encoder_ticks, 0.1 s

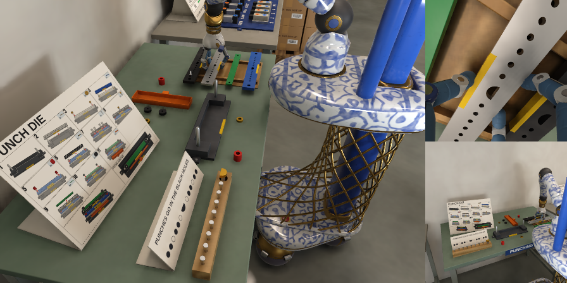R joints 5 48 -24 106 34 33 -51, 476 -184 847, 0 0 -100, 100 1 0, 57, tips 0 -35 147, 29 24 147, -30 22 147. Torso joints 593. Base. Camera 227 1063 1530, 15 -73 -66, -98 -20 0
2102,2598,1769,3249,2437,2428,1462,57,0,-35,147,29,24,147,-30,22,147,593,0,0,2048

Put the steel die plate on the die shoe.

2096,2586,1761,3254,2433,2437,1472,42,0,-5,135,23,12,145,-20,0,141,593,0,0,2048
